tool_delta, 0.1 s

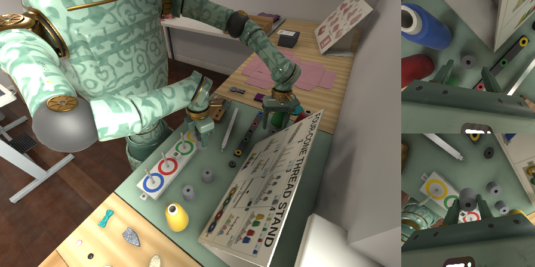R -25 484 400, 1 100 0, 44 -1 -90, 39. L 266 538 500, -2 96 -27, -100 0 7, 66. Base. Camera 604, -4 75 66, 100 6 0

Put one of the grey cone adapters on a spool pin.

R478468466501499500490 L500500500
